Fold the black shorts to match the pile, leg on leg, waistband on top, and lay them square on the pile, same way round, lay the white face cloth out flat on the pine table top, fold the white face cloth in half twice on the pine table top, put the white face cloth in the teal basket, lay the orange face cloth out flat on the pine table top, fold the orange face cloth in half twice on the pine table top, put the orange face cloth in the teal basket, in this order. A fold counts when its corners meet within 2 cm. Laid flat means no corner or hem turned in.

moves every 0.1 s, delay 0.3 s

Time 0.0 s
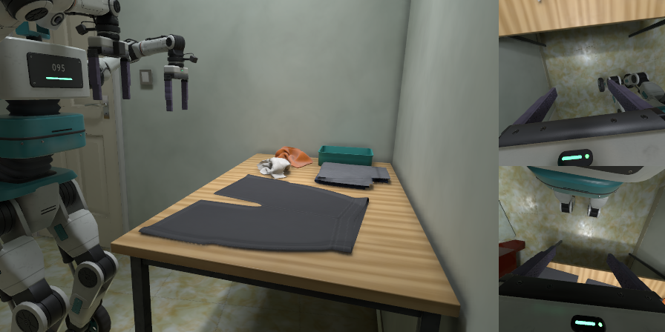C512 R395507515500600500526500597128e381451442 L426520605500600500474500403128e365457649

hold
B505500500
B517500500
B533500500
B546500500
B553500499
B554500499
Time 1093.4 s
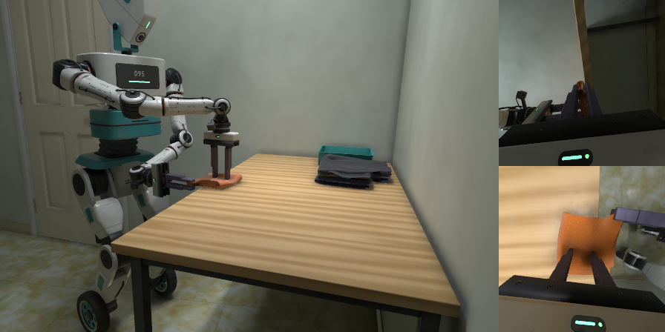C512 R476580555500600499412500547044e402511541 L452582539588500453500600500016e423556634

hold
R500500500
hold
L500500500
hold
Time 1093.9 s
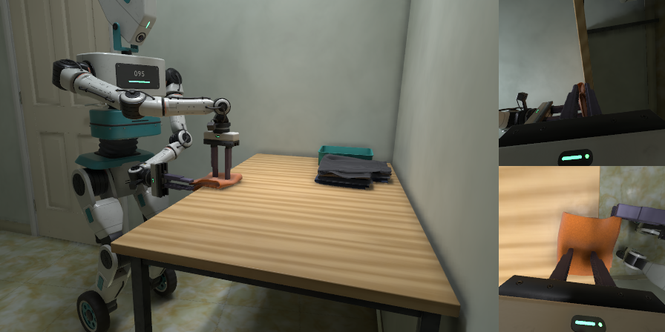C512 R476580555500600499412501547044e402512541 L451582538588500452500600500016e423556633

hold
L498500497500500500503
L497500495
Le501497494
Le507495493
L500500500500500500503e509494493
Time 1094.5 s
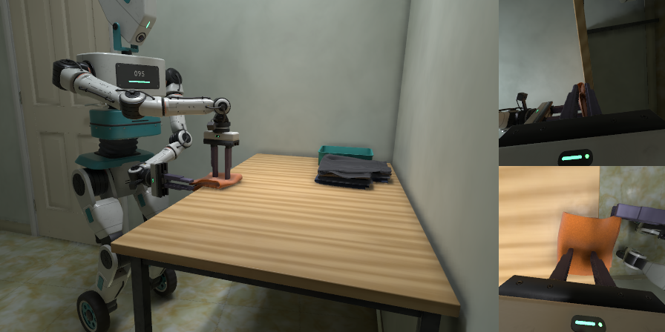C512 R476580555500600499412501547044e402511541 L451582537588500452500600500016e422556633

L498500497499500501500
L496500494497500502500
L497501494492501504500
L498501496488502507500
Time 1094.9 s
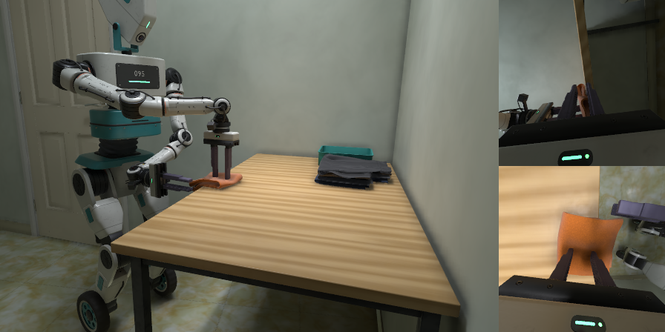C512 R476580555500600499412501547044e402511541 L450582537588500452500600500022e424554630

L499502498486502508500
L500503499485502508500
L500504499485502508500
L500504499485502508500
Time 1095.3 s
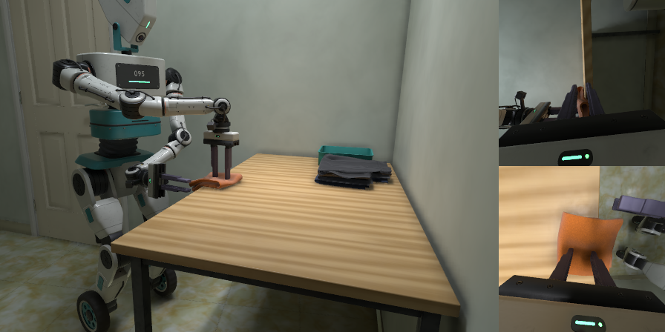C512 R476580555500600500412501547044e402511541 L449582534587500451494599489022e423554629

L500504498485502508500
L501505498486503508500
L500506499486503508500
L500506499485502508500
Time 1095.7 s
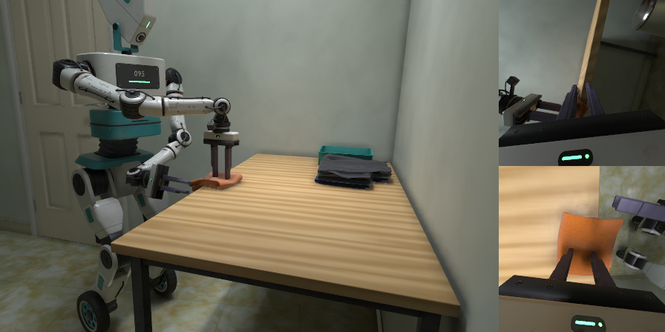C512 R476580555500600500412501547044e402511541 L448583534586499449481592467022e422555630

L500507499485502509500
L501508499485502509500
L502509499485502508500
L502509499486502508500
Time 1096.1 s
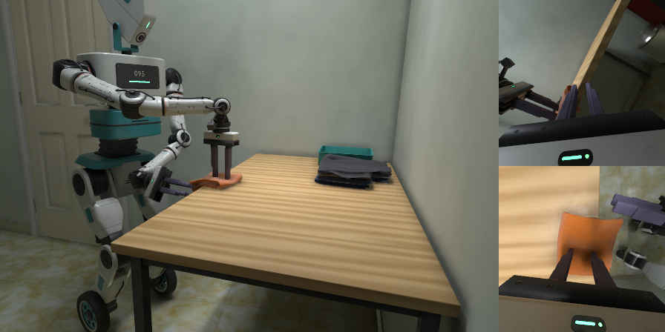C512 R476580555500600500412501547044e402511541 L449586533584498446469580448022e422556631

L501509499486502508500
L502510499486502508500
L502509499488502507500
L501507500490502505500
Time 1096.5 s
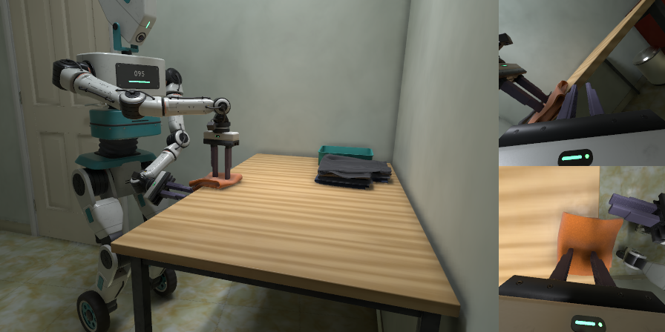C512 R476580555500600500412501547044e402511541 L449589533583497444458562434022e420556631

L500504500494501503500
hold
hold
L501499500504500498503
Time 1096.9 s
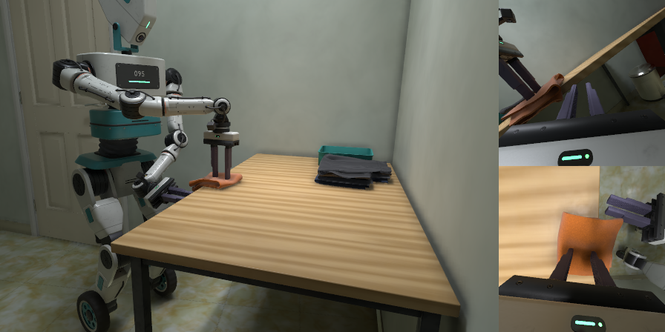C512 R476580555500600500412501547044e402511541 L450593533582494442450544425022e418556630

L501498499508499496506
L500496499512498493500
L499495498514498492511
L500495499515498491500
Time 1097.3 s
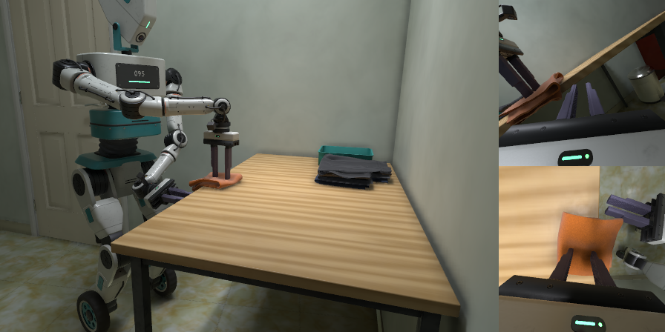C512 R476580555500600500412501547044e402511541 L450593532581495442450544425022e418556630

L500494499516498491504
L500494499516498491500
L500494499515498491504
L500495500515498491500e505498497
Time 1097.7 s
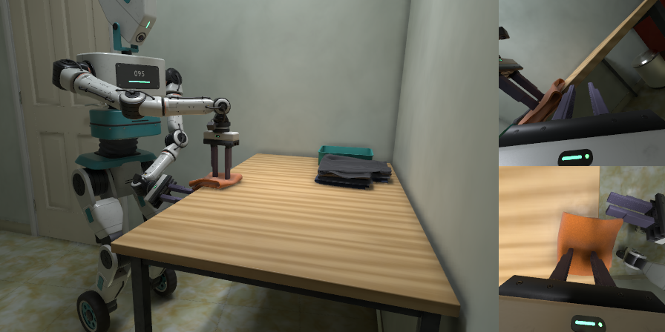C512 R476580555500600500412501547044e402511541 L450591532583496444458563435033e419556630

L500494499515499491504e505497497
L501494500515498490500e503498498
L501495500516498490504e501498498
L500495500516498491500e502499498
